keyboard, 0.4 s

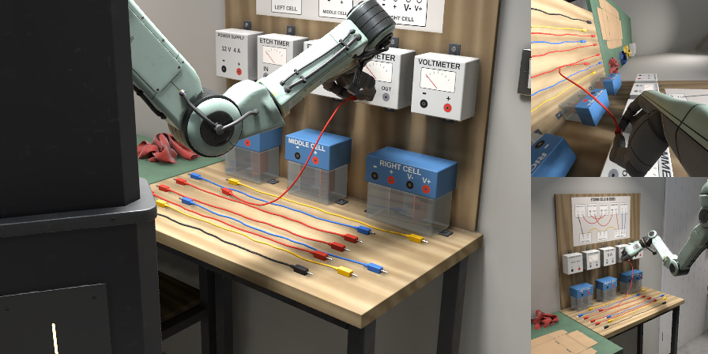R 192 326 1447, 48 68 55, -75 0 66, 0, tips 23 43 128, 25 69 131, 8 55 75, -13 52 67. Base. Camera 592, 0 33 94, 100 0 0

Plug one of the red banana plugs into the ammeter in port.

> d4 w5
